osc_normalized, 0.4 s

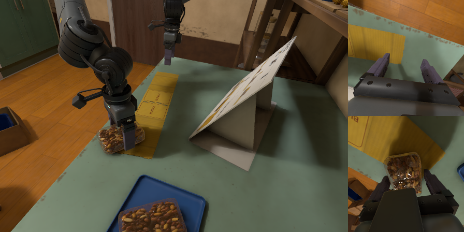R 229 -401 29, 0 0 -100, 99 -16 0, 94. L -20 14 72, 0 0 -100, -60 80 0, 84. Base. Camera 600 -594 432, -52 58 -63, 69 72 8

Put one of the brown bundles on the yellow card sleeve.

[0.000, -0.002, -0.006, 0.000, 0.000, 0.000, -0.94, 0.000, 0.000, 0.000, 0.000, 0.000, 0.000, -0.79, 0.000, 0.000, 0.000]
